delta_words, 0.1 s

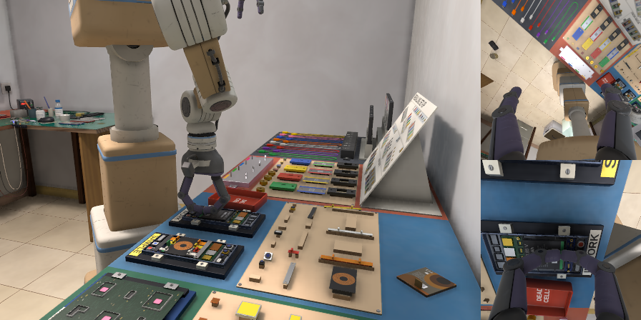R -79 327 770, 0 100 0, -95 0 32, 0, tips 0 -7 129, 0 6 130. L 29 -142 1275, 0 100 0, 42 0 -91, 126, tips 0 75 146, 0 -74 147. Base. Camera 1145, 0 26 97, 100 0 0

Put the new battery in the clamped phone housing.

R right 0 open 1t500497500i500503500 L right 0 tipaway 0 B500500500
